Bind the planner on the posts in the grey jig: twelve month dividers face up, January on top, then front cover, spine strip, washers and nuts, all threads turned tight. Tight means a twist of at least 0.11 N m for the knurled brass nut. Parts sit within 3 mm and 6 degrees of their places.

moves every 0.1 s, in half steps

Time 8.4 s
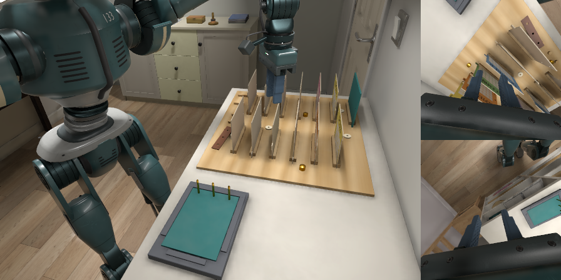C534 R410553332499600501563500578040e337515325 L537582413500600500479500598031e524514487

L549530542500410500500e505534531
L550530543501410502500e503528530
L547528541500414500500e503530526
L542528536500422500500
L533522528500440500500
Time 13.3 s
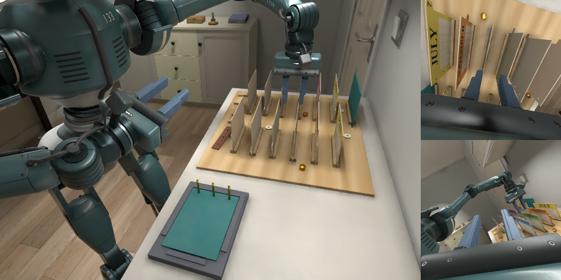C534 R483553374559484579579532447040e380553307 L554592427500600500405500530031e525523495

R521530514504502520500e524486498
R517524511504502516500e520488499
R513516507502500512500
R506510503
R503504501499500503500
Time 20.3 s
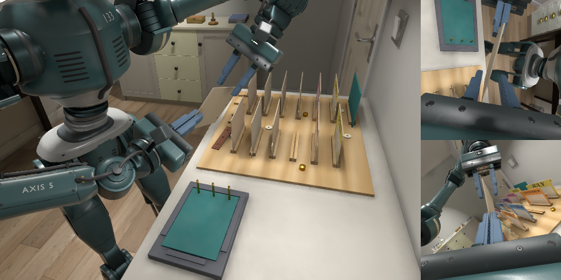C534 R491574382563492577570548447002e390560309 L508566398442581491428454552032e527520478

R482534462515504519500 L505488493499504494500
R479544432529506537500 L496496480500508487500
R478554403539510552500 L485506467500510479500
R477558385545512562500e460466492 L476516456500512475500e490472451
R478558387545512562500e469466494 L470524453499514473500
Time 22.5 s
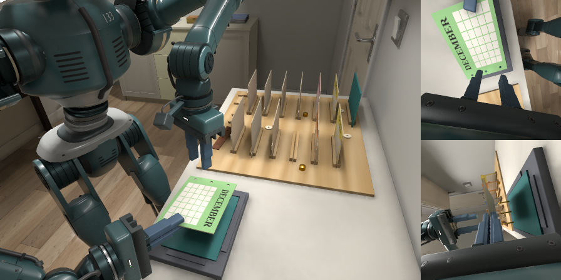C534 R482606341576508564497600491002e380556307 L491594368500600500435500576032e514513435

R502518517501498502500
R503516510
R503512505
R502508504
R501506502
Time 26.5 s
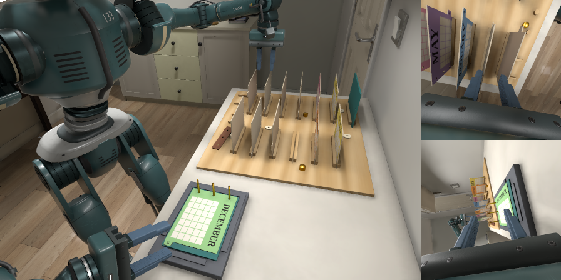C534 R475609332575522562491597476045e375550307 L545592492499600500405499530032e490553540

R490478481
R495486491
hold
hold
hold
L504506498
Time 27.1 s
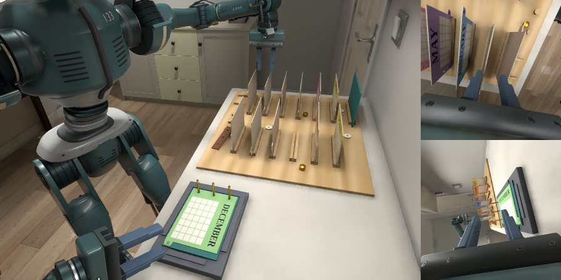C534 R474605329575522562491597476040e373548307 L545592492500600500405499530032e490553540

L509514495
L513526495e505502497
L513534495
L511540494
L509540495
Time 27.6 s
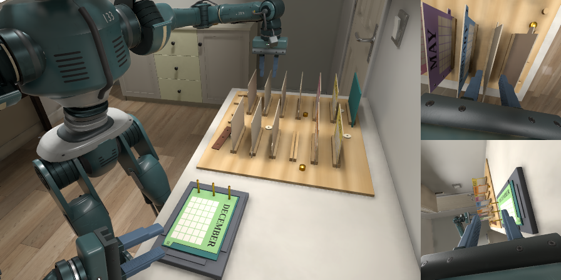C534 R474605329575522562491597476040e373548307 L548599491499600500405499530032e491553539

L505530497499502498500
L502518499499502498468
hold
hold
hold
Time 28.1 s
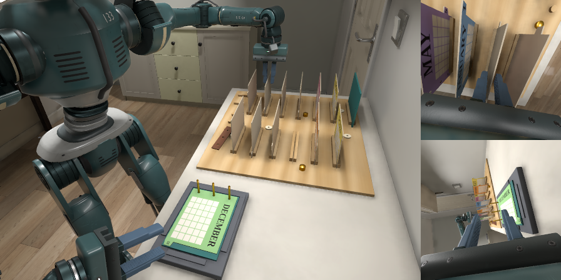C534 R474605329575522562491597476040e373548307 L548604490500600500405500531010e491552539

hold
hold
R501500502
R502492508498498496500 L500492500
R506482515495496491500 L499478498
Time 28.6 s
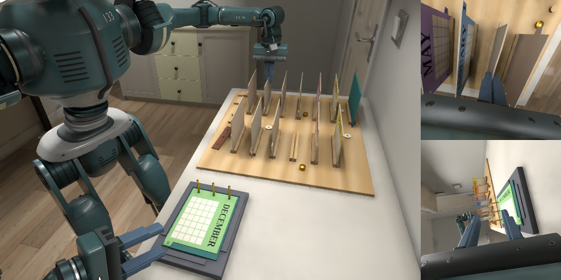C534 R474605329575522562491597476040e373548307 L548603490500600500405500531001e491552539

R509468529492496484500e496494500 L498454492499500503500
R513458541488494477500e494494501 L497428486e518494491
R515450549486492474500 L494406476497502504500
R517446552485492472500 L489392467498502505500
R516442555484492470500 L484394454498504510500
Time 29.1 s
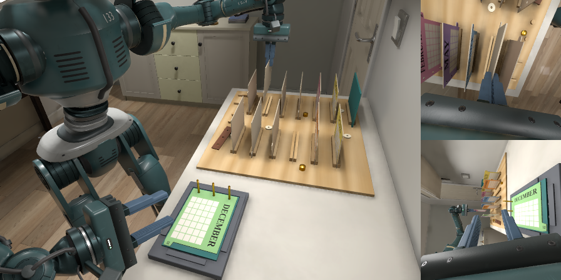C534 R477594340575514565513593466040e372547307 L547583486497600499405498531001e496549537

R516444555484492470500 L480408441498504513500
R515448553485492472500 L470438423495506516500
R516452555485492472500 L460464404495508521500
R516462555484492470500 L450484390494508523500
R516470555484492470500e522512499 L447494381494508526500e545446444
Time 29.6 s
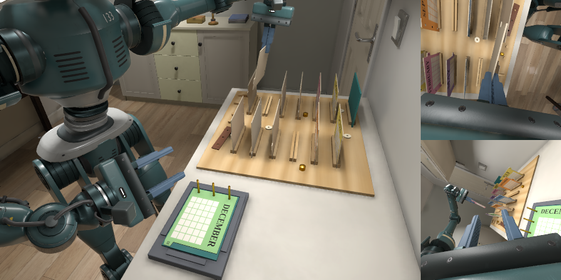C534 R482581355572503569539580455040e373549307 L539568464482598496408485537001e509536526

R515476553485492472500 L447498381492508527500
R516478555485492472500 L447496381492510527500
R515480553484492470500 L446498382492510527500
R515480553484492470500 L447498381492508527500
R515482553486492474500 L447498379492508527500e536468406
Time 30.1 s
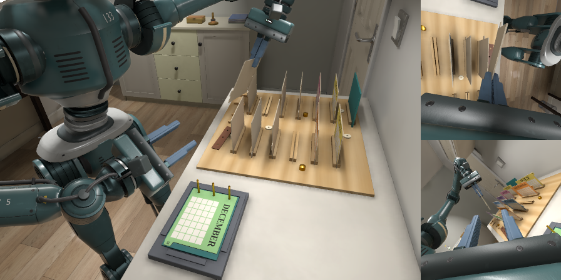C534 R485575369567495574562559449040e381554307 L525567433458591493418466546001e521525507

R517484548488494477500 L448498382493508524500
R518488542491496482500 L447498388493508522500
R519492535494496489500 L448500399494506519500
R518494529497498495500 L452502415495502512500
R518496525 L457504432496500505500
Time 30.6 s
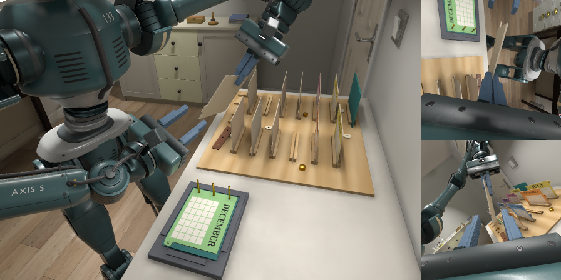C534 R490572380563491578572546448040e389559308 L511567406442581492428454552001e527521483

R512496518 L467504454
R510498510 L478504471498500501500
R505500504 L491502487
hold
hold
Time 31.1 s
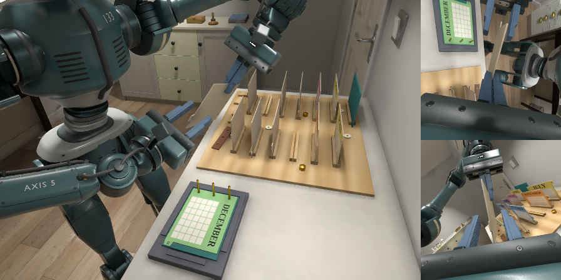C534 R492571383563491577572546447040e391560309 L506568398442581492428454552001e527520477

R500500500500500500460
hold
hold
hold
hold
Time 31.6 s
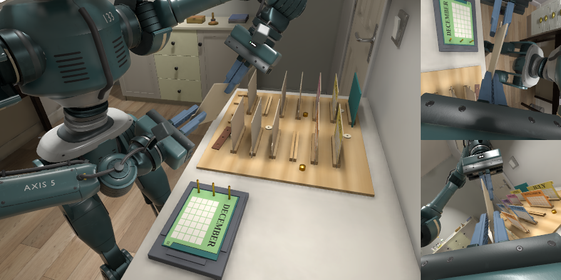C534 R492571383563491577572546447007e391560309 L506568399442581491428454552001e527520478

hold
L500500500500500500531
hold
hold
hold
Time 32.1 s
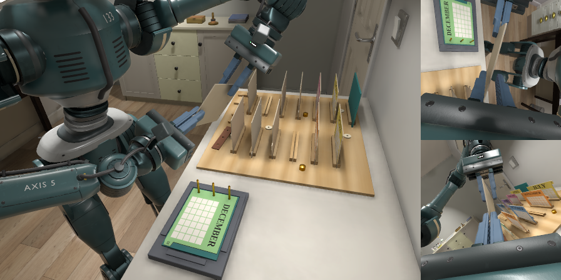C534 R492572382563491577572546447002e391560309 L506568399442581491428454552019e527520478

hold
hold
hold
R497504499 L502496499
R492510498501500502500 L504492500
R487520489504502507500e488498499 L509486500
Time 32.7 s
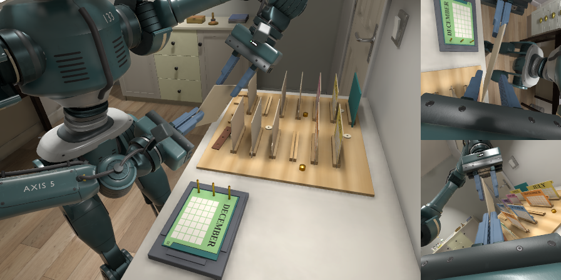C534 R492572382563491577571546448002e391560309 L507567398442581491428454552032e527520478

R483530473510502515500e478496498 L510486497501502497500
R481540444522506529500e466492496 L500494487501506488500
R478552417533508546500e458482493 L490504473500508482500
R477558394543512559500e458474493 L479514461499512478500
R475562386547512563500e465468494 L474520455499514473500
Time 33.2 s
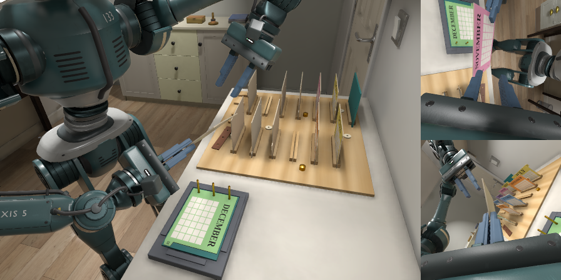C534 R487582369568495573553572456002e382556308 L507566395449586494427460556032e526517472

R477562394546512560500 L470526453500514470500
R481562406540510553500 L468534449499516469500
R485562426533508544500 L466552445498518467500
R488560443524506532500 L465570439499518464500
R491550462517504523500 L464584437498518462500
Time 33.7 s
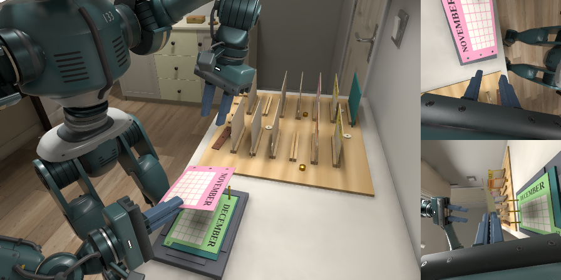C534 R482600343575506565505599486002e379553307 L498578380477597500428484568032e522512453

R494540472511502517500 L464588437498518462500
R499524485506502511500 L472570452498514471500
R499512494503502505500 L481546469499510480500
L492522486
L498506496
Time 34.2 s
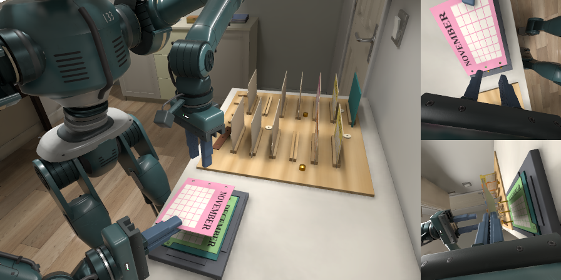C534 R481606339576509564496600491002e380555307 L492594369500600501435499576032e515513435

hold
L500500500
R501500502
R503502510
R505506518
R506512520
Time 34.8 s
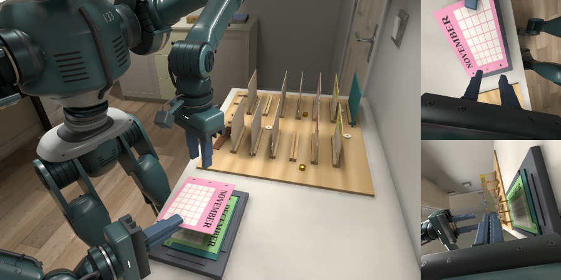C534 R481607341576509564496600491002e380555307 L492594369500600500435500576032e515513435

R507516517501502502500
R505516513
R502512508
R502510504
R501508502
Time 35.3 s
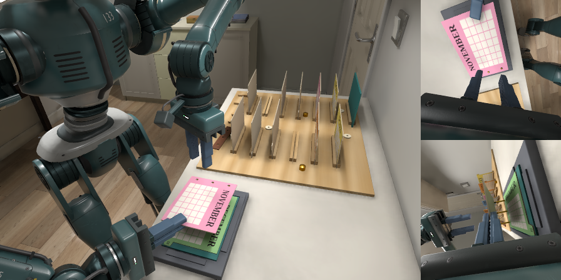C534 R482610344576509564495600492002e382558308 L492594369500600500435500576032e515513435

R500506500
R499504498497500499500e506496499
R500504500496500500500
R501502502495500503500
R500502500496500502500
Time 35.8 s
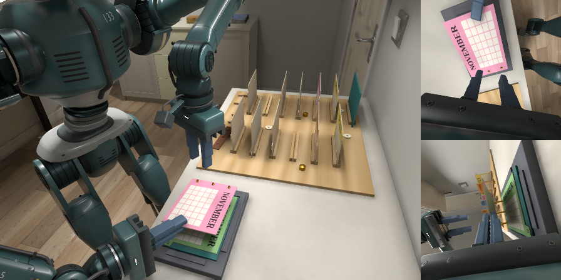C534 R482611344576511564495599489002e383557308 L492594369500600500435500576032e515513436

hold
hold
hold
R501500502498500501500 L510498515500496500500e503490514
R501502502495500503500 L526498531500492500500
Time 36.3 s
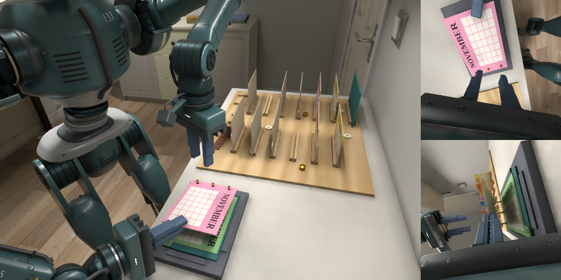C534 R482612344576512563494599488002e383557308 L493594371500600500434500575032e515512436

R502504504488500504500 L546494557500484500500
R503506505487500505540 L562494578500478500500
R503506505487500505540 L574492592500474500500
R500504504488500504540 L578492599500474500500
R499502503492500502540 L579490601500472500500
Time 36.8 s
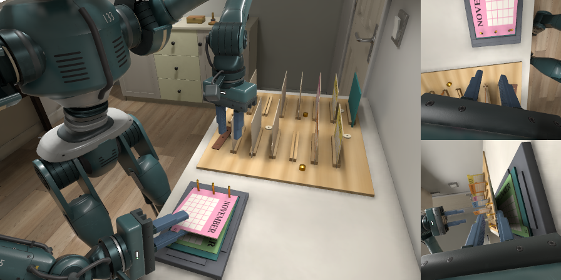C534 R483613345576521562491597478023e382554307 L508592390500600500421500561032e522510459

R500502500496500502538 L578492599500472500500
L581494600502472499500e504502609
L582496602502474499500e500514606
L581500600502476499500e501540608
L578506599502478499500e499564605
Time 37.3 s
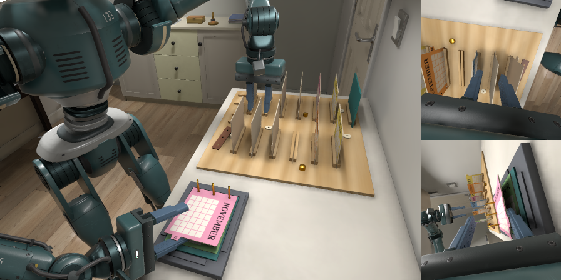C534 R483613345576523561490597476061e382553307 L528590416500600499409500541032e524514489

L569508586502482499500e493556585
L554506567500486500500e490542562
L530504539500492500500e494526535
L517502518502496499500e499518514
L506500506502498499500
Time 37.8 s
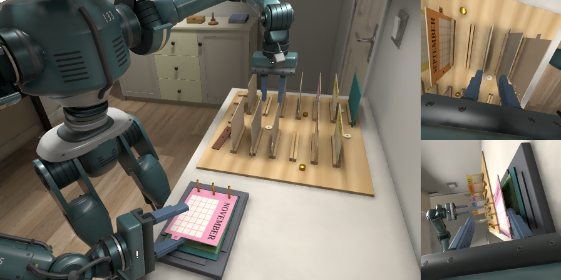C534 R483613345576523561490597476061e382553307 L540592431500600500405500530032e522525503

hold
R498498496
R494500489
R488500477
R479500466
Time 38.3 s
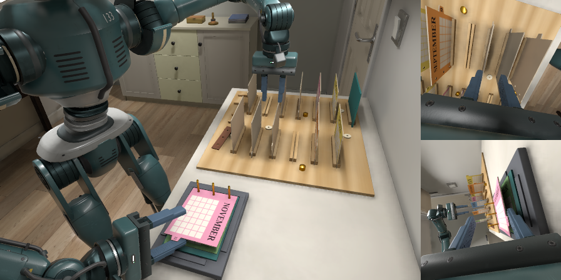C534 R481613342575523561490597476061e381553307 L540592431500600500405500530032e522525504

R475494457
R473488453500500500479
R474476455
R477468462e477474499
R483468473e486476499
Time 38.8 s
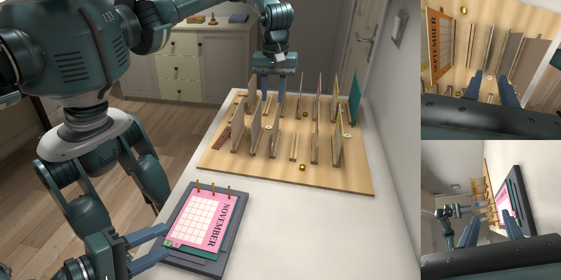C534 R475608331576523561490597476040e375549307 L540592431500600500405500530032e522525504

R489478483
R495488491
hold
hold
hold
L504506498
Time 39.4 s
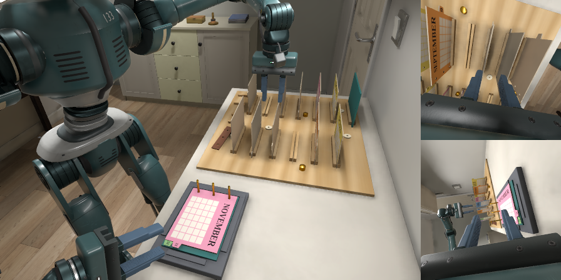C534 R474605329576523561490597476040e374547307 L540592431500600500405500530032e522525504

L510514497
L514526497
L516536496
L513540495
L510540497500502500500
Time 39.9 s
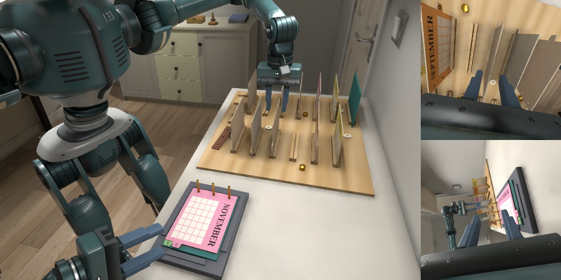C534 R474605329576523561490597476040e374547307 L543600430500600500405500530032e524527501

L506530499
L502520499500500500468
hold
hold
hold
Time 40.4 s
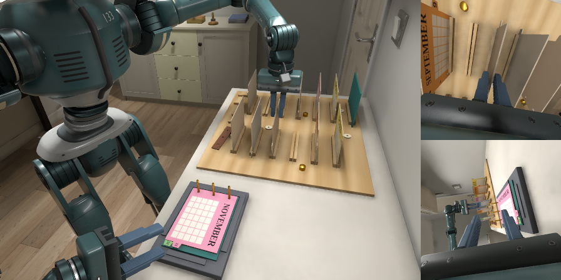C534 R474605329576523561490597476040e374547307 L544604430500600500405500530006e524528500

hold
hold
R499498503499500498500 L500498500
R503486514495498491500 L500490500
R509468529492496484500 L500474500
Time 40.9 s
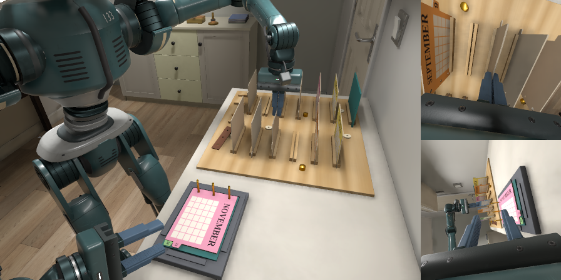C534 R474604331576521562494596474040e373547307 L544602430500600500405500530001e524528500

R518442554485492472500 L501446497498502505500
R524422575478488459500 L500418496497504511500
R528412590474486451500 L498396492493506517500
R529412596470484448500e511506499 L490386485492508523500e495468491
R529426600470484448500e526512497 L465400469492512532500e500468475
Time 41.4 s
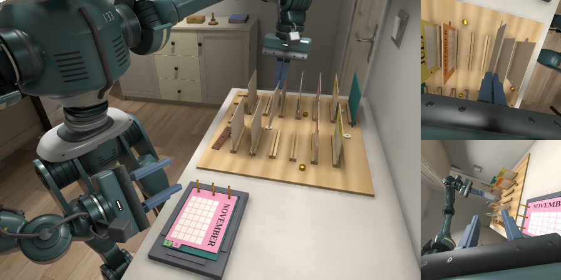C534 R481583352573505568535583456040e372548307 L543578428486599495407488535001e523523501

R531438599472484447500e538524498 L436426453491514539500e507476462
R528454599472486447500e547536502 L409454435491516546500
R529462596473486449500e552538504 L390468425490518549500
R526474579479490461500e553532506 L390480425490516544500
R526482561486492474500 L402488428492512536500
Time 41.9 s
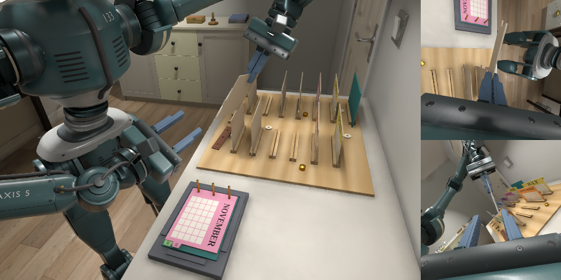C534 R487573375565493576567552448040e384555307 L520568412451587492422461549001e526520488

R524490544 L420496432494506523500
R521494530498500496500 L441500441497502511500
R515498519 L462502459
R509498513 L478504476
R505500504
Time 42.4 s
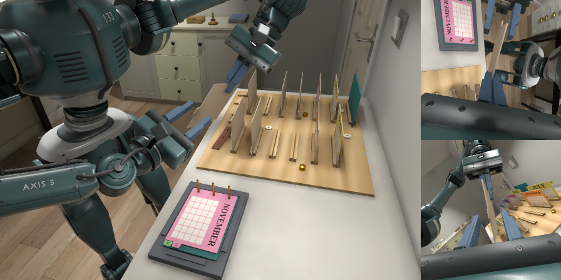C534 R492571383563491577571546447040e391558309 L506568399442581491428454552001e527520478

hold
hold
L500500500
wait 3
R499500498500500500460
hold
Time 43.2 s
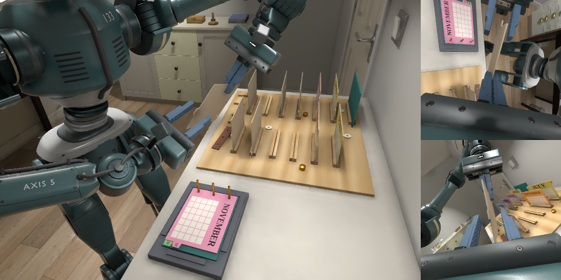C534 R492572382563491577571546447034e391558309 L506568398442581491428454552001e527520478

hold
hold
hold
hold
hold
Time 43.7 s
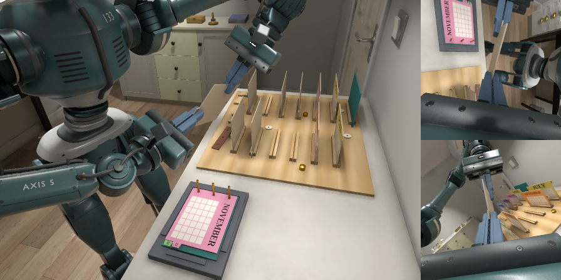C534 R492571382563491577571546447002e391558309 L506568398442581491428454552001e527520478

hold
L500500500501502502531
hold
L500500500500500500500
hold
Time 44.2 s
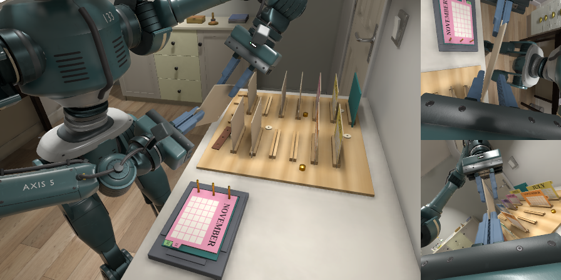C534 R492572382563492577571546447002e391558309 L506568398442581492428454552030e527520477

hold
hold
R500504500 L502498499
R496508500 L504494500
R490514494504500503500 L507488501
R486522482506500508500 L509484500499502498500
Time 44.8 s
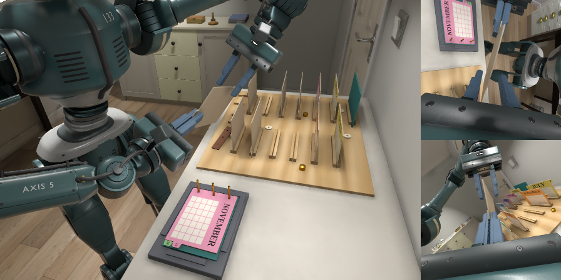C534 R491573382563491577571547448002e390559309 L507567399442581491428454552032e527520477

R482536458516504521500 L504488491499504494500
R478548430528508539500 L496498480500506487500
R476556404540510553500e458474493 L485510467500510479500
R476560388546512561500e462466493 L476518459500514475500
R478564387547512563500e468470495 L472526452500514470500
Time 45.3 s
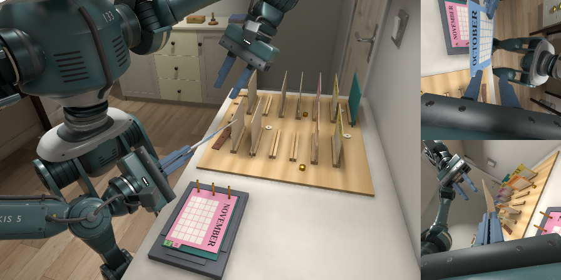C534 R486586362571496570543582461002e381555307 L505567392453588495427464558032e526516470

R479564398543510559500e480480497 L471530450499514469500
R483562418535508549500e495488498 L468542449498516467500
R486562435527508538500e506494499 L465560444497518465500
R491556453521506527500 L464578437499520464500
R493546465516504521500 L463590436498520462500
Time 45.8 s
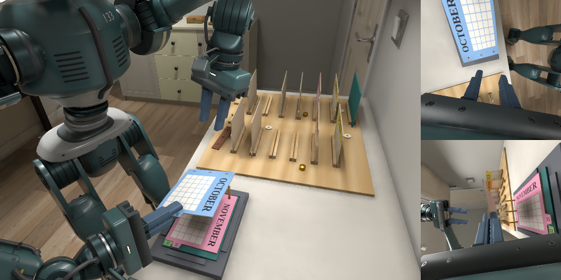C534 R481602342576506565503599487002e380553307 L497580378481598500429486570032e521512451

R496532480509502513500 L468580445498516467500
R498516492504502507500 L477558460498510476500
R501508497 L487534475499506485500
L495514491
R500500500
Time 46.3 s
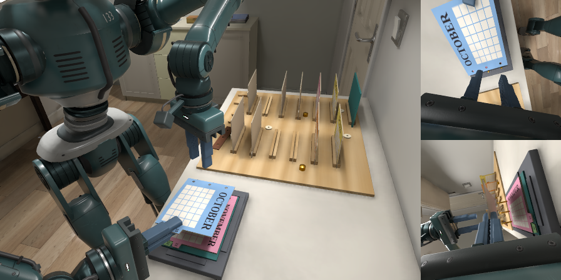C534 R481606339576509564496600492002e381554307 L492594369500600500435500576032e515513435

hold
hold
R502502508
R506506515502500499500
R508512519
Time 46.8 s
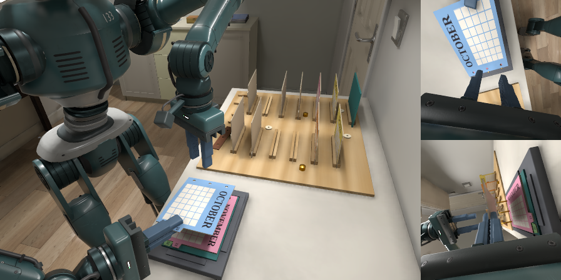C534 R481607341576508564496600492002e381555307 L492594369500600500435500576032e515513436

R506514515
R504514512
R502512508
R502510504
R501506502
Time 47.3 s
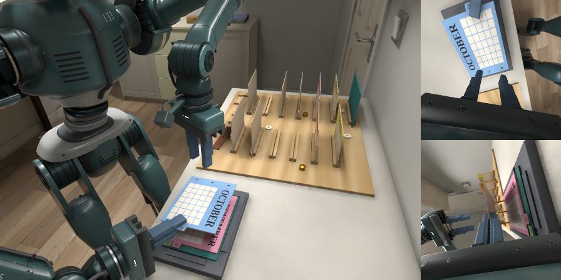C534 R482610343576508564496600492002e383557308 L492594369500600500435500576032e515513436

R500504500
R499504498498502501500
R500504500496500502500
R500502500495500503500
R500502500
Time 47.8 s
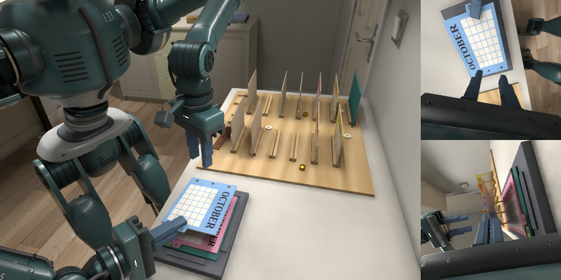C534 R482611343576510564495599491002e383557308 L492594369500600500435500576032e515513436

hold
hold
hold
R501500502497500499500 L515500510500498500500
R501502502494500501500 L533498523500492500500
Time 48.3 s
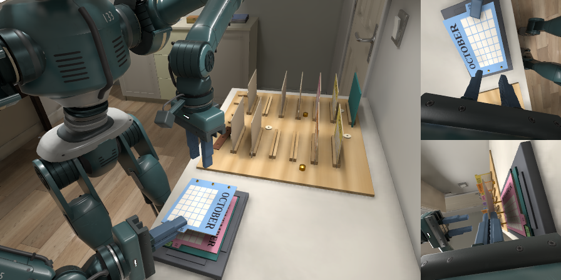C534 R482611343576511564495599489002e383557308 L493594370500600500435500576032e515513436

R502502504488500504500 L561494542500486500500
R502504504485500506540 L582494556500482500500
R502504504487500505540 L598494568500478500500e531494583
R502504504490500503540 L604492571500476500500e527496588
R500502504495500503540 L606492575500476500500e522500588
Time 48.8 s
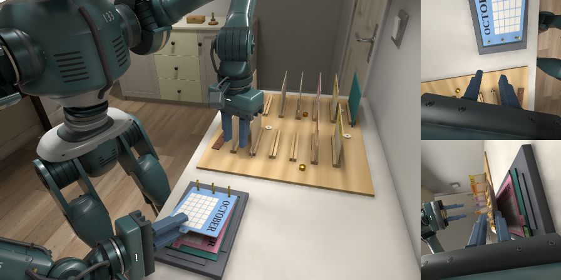C534 R483612344576520562492597478021e382554307 L514592385500600500423500563032e522512455

R501500502496500502540 L606492575500476500500
R500500500498500501533 L605492573500476500500
L605494573502476499500
L605496573502478499500
L608498574500478500500e510530561
